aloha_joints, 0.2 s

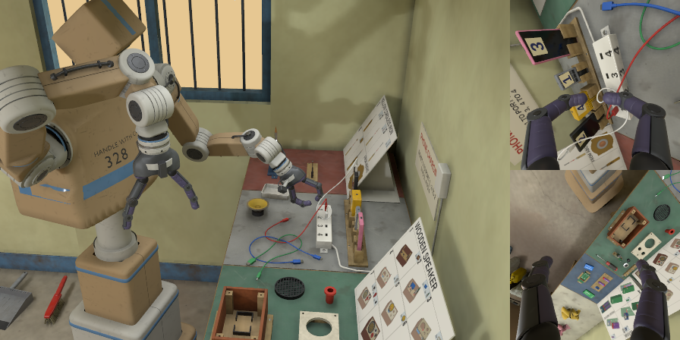R joints 145 31 -116 107 -84 45 107, 342 -260 1251, 0 0 -100, 64 77 0, 126, tips 0 -74 146, 0 74 147. L joints 8 23 4 98 -34 -58 34, 502 399 923, 67 8 -74, -75 10 -66, 21, tips 0 19 130, 0 -18 131. Torso joints 613. Base. Camera 858 -1056 1854, -32 82 -48, 93 36 -1
[0.137, 0.410, 0.078, 1.703, -0.593, -1.019, 0.589, 0.17, 0.000, 0.019, 0.130, 0.000, -0.018, 0.131, 2.525, 0.545, -2.017, 1.862, -1.462, 0.777, 1.872, 1.00, 0.000, -0.074, 0.146, 0.000, 0.074, 0.147, 0.613, 0.000, 0.000, 0.000]

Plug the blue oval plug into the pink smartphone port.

[0.219, 0.440, 0.015, 1.651, -0.722, -1.046, 0.508, 0.17, 0.000, 0.019, 0.130, 0.000, -0.019, 0.131, 2.525, 0.546, -2.016, 1.863, -1.462, 0.778, 1.873, 1.00, 0.000, -0.074, 0.146, 0.000, 0.074, 0.147, 0.613, 0.000, 0.000, 0.000]
